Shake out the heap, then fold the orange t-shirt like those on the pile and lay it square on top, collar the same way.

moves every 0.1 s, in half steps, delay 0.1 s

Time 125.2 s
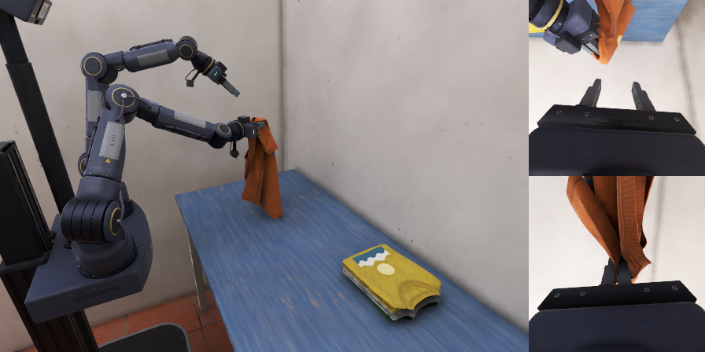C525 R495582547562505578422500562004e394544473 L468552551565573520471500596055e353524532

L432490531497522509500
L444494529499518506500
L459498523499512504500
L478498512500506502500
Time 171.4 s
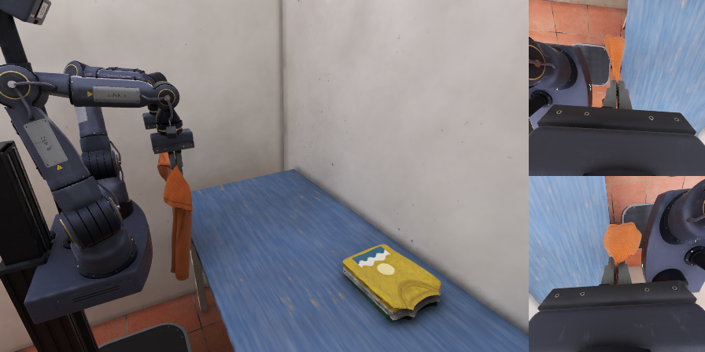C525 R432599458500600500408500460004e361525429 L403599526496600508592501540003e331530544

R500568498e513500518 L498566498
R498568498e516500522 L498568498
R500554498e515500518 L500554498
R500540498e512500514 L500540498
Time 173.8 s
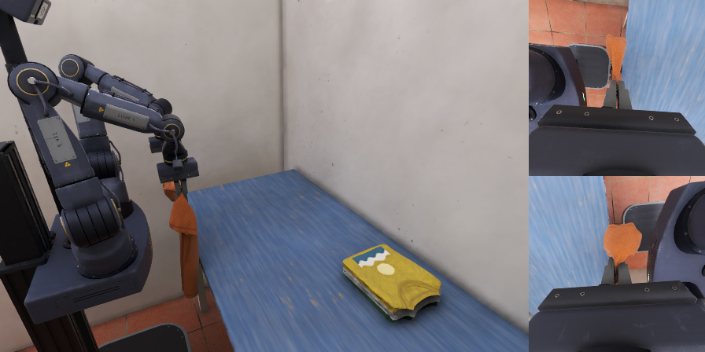C525 R432618458500600500408500460004e366525434 L403618526496600508592500540003e336525533

hold
R509508503 L509508503
R519518507 L519518507
R534532513 L532530513
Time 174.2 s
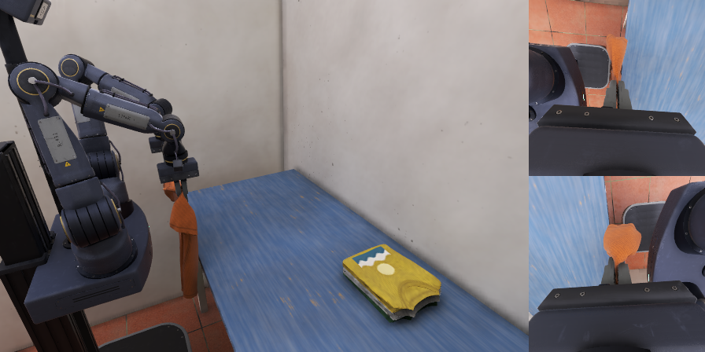C525 R434619459500600500408500460004e369525436 L404619526496600508592500539003e340522527

R543538515 L543538515
R548542519e557510554 L548542519
R548542521e557516556 L548542521
R546540519e556518548 L546540521
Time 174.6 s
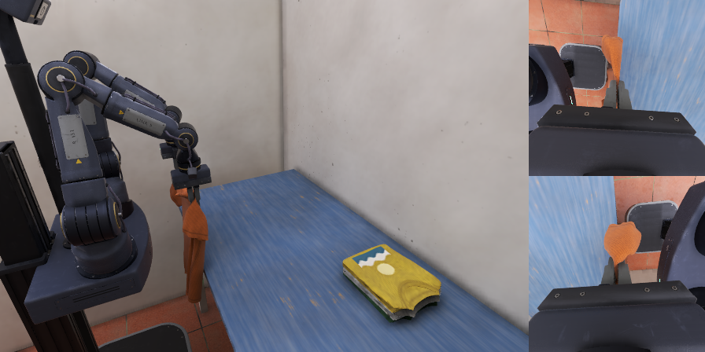C525 R443628462500600500408500460004e381527447 L414627530496600508592501540003e358521511

R546540519e558520545 L546540521
R548538519e558522543 L548540519
R548538519e557524540 L546538519
R546538519e556528536 L546538519
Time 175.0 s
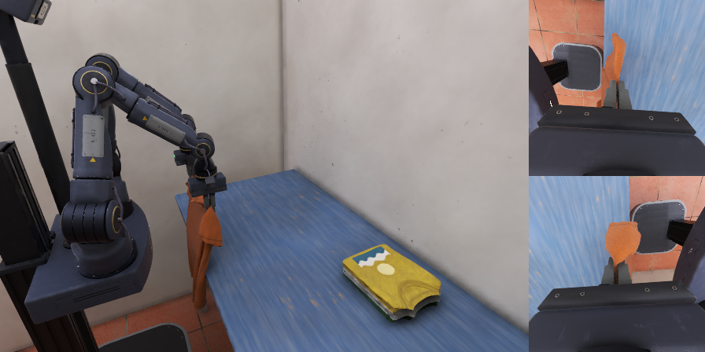C525 R453636467500600500408500460004e393531457 L424636535496600508592501540003e376524509

R546540521e554532534 L546538521
R548538521e554534534 L548540521
R548538519e554534532 L548540519
R548538519e551536528 L548538519
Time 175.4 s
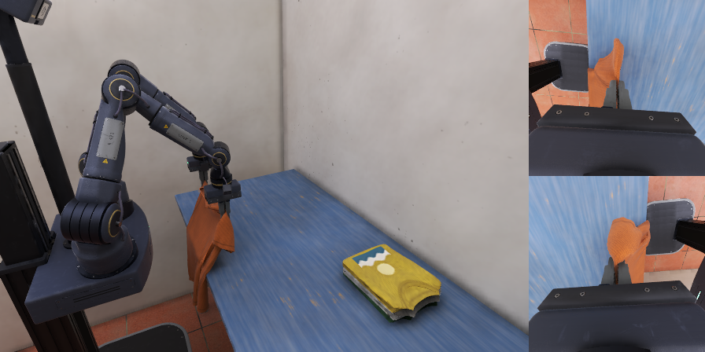C525 R464645472500600500408500460004e405538464 L435645539496600508592501539003e391531510

R548538521 L548536521
R550534520 L548534523
R550532520 L550534522
R552532522 L552532520
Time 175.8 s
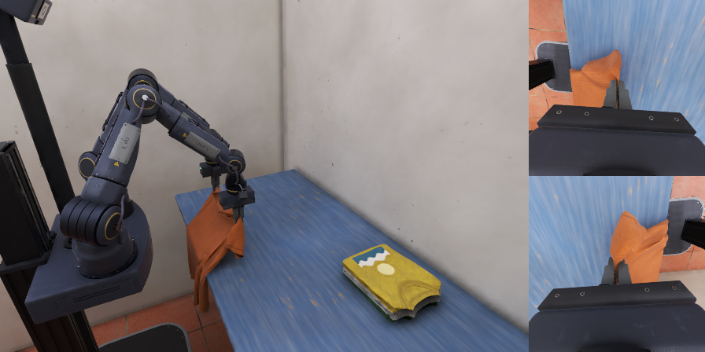C525 R475654476500600500408500460004e416547469 L446653544496600508592501540003e402540513

R552528522e544546521 L550528520e546544509
R552526522 L552526522
R554524522 L554524524
R554524522 L554522524
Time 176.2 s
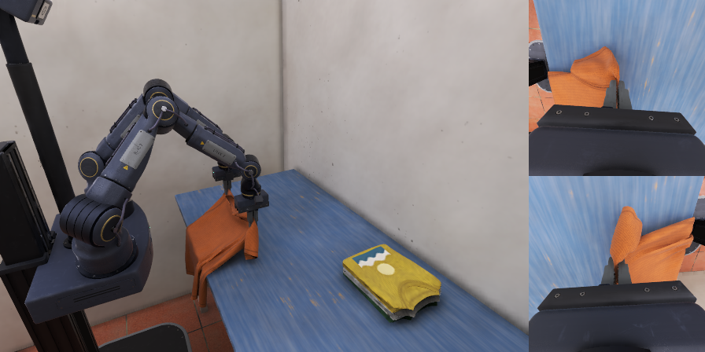C525 R487660481500600500408500460004e425556472 L457660549496600508592501539003e411549516

R554522524 L554522524
R554522524e544556507 L554522524
R559520525e543560505 L556520523
R559518525e547560501 L559518525
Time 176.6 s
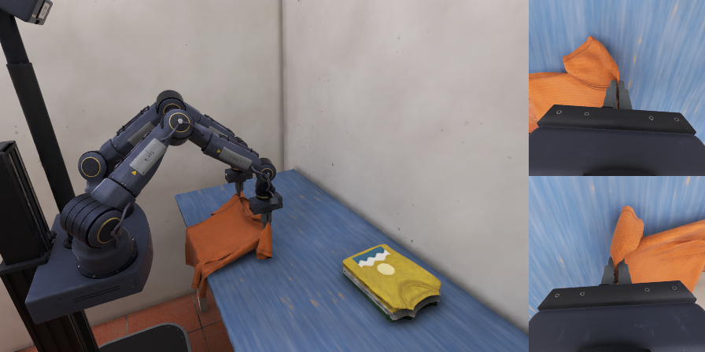C525 R499665487500600500408500460004e434568473 L470665554496600508592501540003e418560520

R556516523e546558495 L556516523
R546512519 L546512519
R532506513 L530508513
R515500506 L515502508
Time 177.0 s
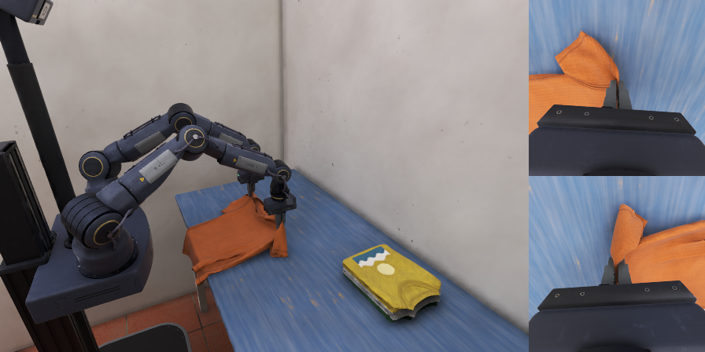C525 R510669491500600500408500460004e442577472 L481669559496600508592501540003e423571524

hold
hold
hold
hold
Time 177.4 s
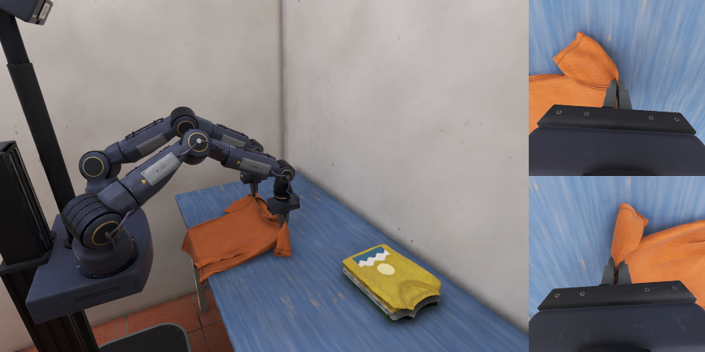C525 R512669492500600500408500460004e442578472 L482669560496600508592500540003e423572524

hold
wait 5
B502500500
B510500500
R500500500 B522500501
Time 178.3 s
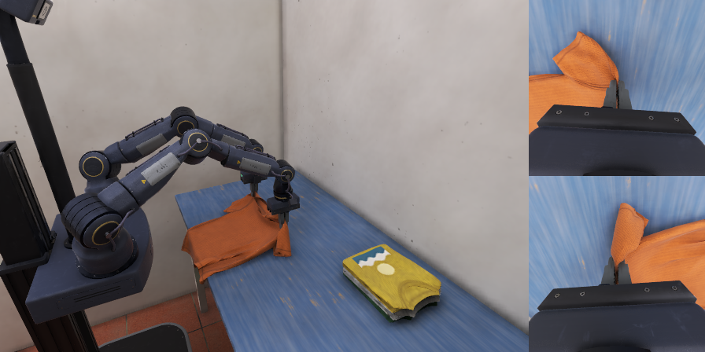C525 R512669492500600500408500460004e444578473 L483669560496600508592500540003e425572525

B535500501
B545500502
B552500502
B553500502
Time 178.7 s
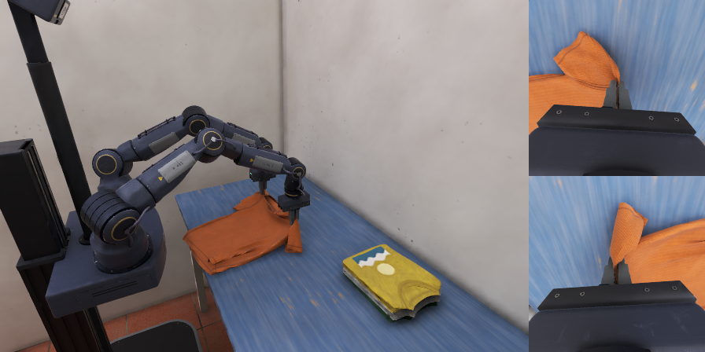C525 R527669499500600500408500460004e461579480 L497669567496600508592500540003e441572532

B549500502
B542500502
B529500501
B516501501
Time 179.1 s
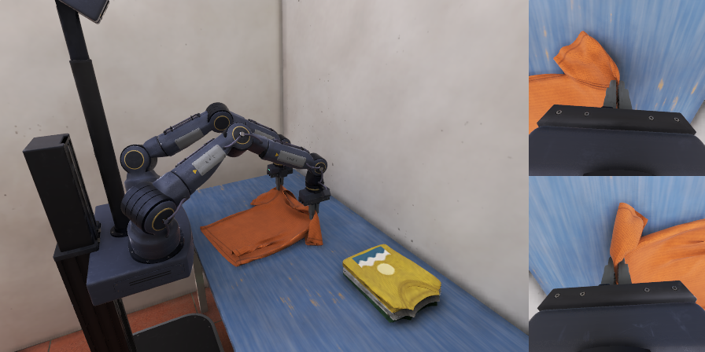C525 R545669508500600500409500459004e476578487 L515669576496600508591501541003e457571539

hold
hold
hold
hold
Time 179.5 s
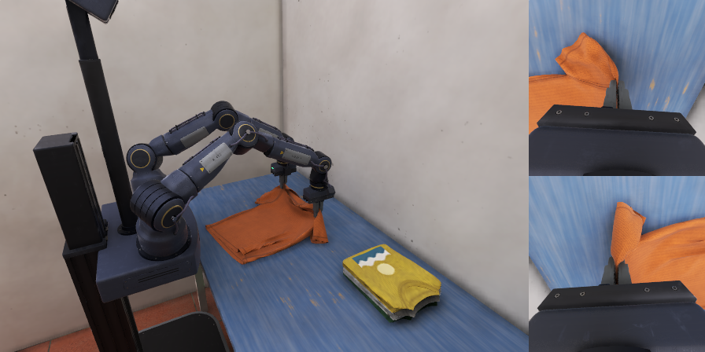C525 R546668509500600500409500459004e477578488 L516668577497600508591500541003e458571540

hold
hold
hold
hold
hold
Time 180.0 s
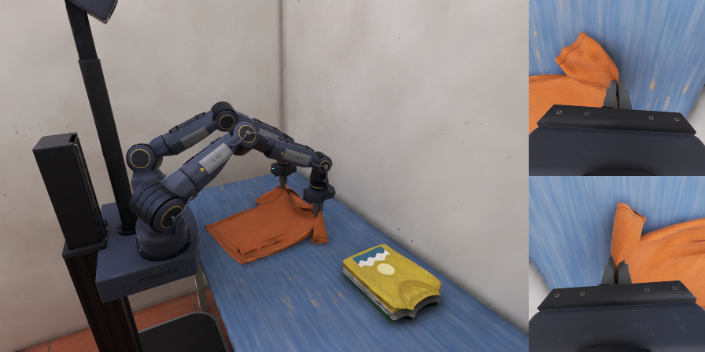C525 R547669509500600500409500459004e478578488 L517669577496600508591500541003e458572540

R502506500498500502500 L504506501498500502500
R507516503497500505500 L509516503495500505500
R511528502495502509500 L511530504493502507500
R512536502496502511500 L513536504491502508500
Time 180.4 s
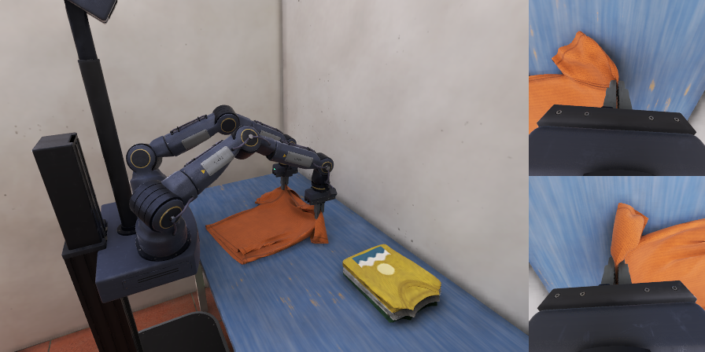C525 R548672510496600498408496460004e481584487 L519672578493600505592504540003e460578543

R510540500496502511500 L509540503487500508500
R508540499496500511500 L506540501487500506500
R504532499497500509500 L502532500488500504500
R500524498499500506500 L500524498492498503500
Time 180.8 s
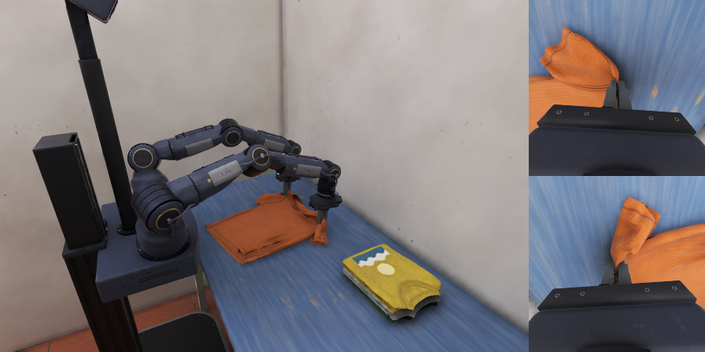C525 R551681510488599495409487461004e488599482 L521681578488599496591512539003e461593549

R498510498
L498502498
R495498497
hold
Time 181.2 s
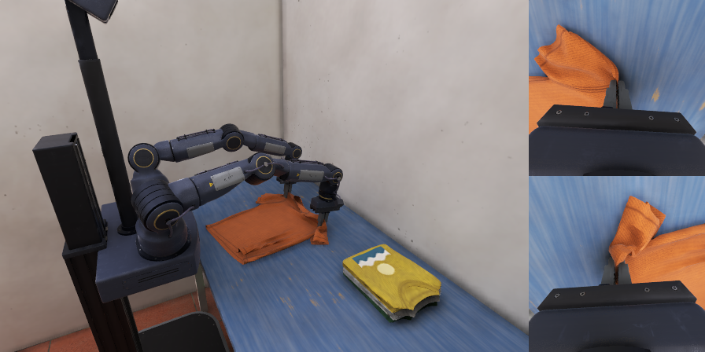C525 R551682510487599495409486461004e490602481 L521683578487599495591514540003e461596550

hold
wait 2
L496498499
R496498499 L494498499
hold
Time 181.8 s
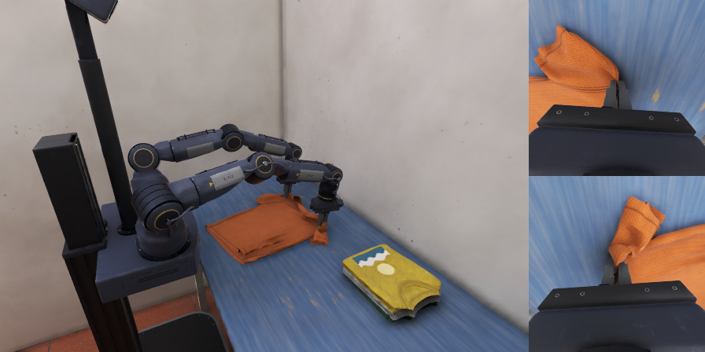C525 R550682510487599495409486461004e489601481 L521683578487599495591514540003e461596550

hold
hold
R495500497500500500534 L496498499500500500536
hold
hold
